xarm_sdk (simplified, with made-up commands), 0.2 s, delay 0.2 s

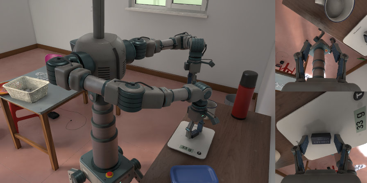R 499 154 836, 0 -1 -100, -15 -99 1, 68. L 347 340 964, 1 0 -100, 71 -70 1, 60. Base. Camera 856 -611 1480, -61 64 -47, 72 69 2
right.set_servo_cartesian([498.6, 153.5, 836.1, 179.7, 0.0, -8.3])
right.set_gripper_position(603)
left.set_servo_cartesian([347.4, 339.8, 964.2, 179.6, -0.3, 45.3])
left.set_gripper_position(532)
base.move(0.0, 0.0, 0.0)

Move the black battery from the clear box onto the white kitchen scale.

right.set_servo_cartesian([496.2, 152.6, 853.2, 180.0, -0.3, -8.3])
right.set_gripper_position(796)
left.set_servo_cartesian([347.5, 339.8, 964.2, 179.5, -0.2, 45.3])
base.move(-0.1, 0.0, 0.0)
